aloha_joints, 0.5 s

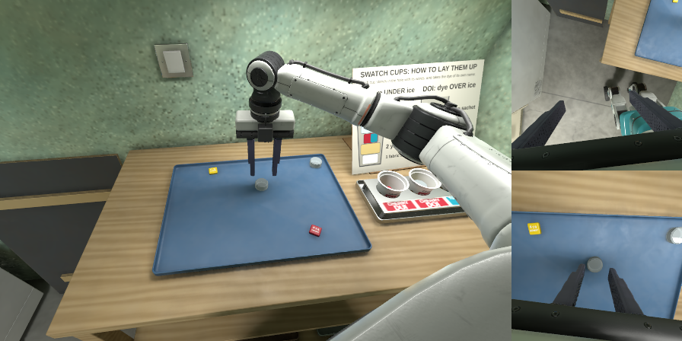R joints 74 41 -67 82 76 -100 64, 535 -271 70, -1 0 -100, -47 -88 0, 47. L joints -8 140 42 93 -36 106 -145, 342 279 426, 0 0 -100, 0 -100 0, 128. Torso joints 378. Base. Head -28 43. Camera 143 -39 492, 65 -34 -68, -47 -88 0
[-0.147, 2.448, 0.735, 1.615, -0.634, 1.855, -2.539, 1.00, 1.287, 0.721, -1.168, 1.424, 1.330, -1.751, 1.125, 0.37, 0.378, 0.000, 0.000, 0.000, -0.489, 0.751]

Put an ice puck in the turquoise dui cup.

[-0.147, 2.448, 0.735, 1.614, -0.633, 1.855, -2.539, 1.00, 1.282, 0.704, -1.171, 1.413, 1.321, -1.741, 1.129, 0.37, 0.378, 0.000, 0.000, 0.000, -0.488, 0.751]
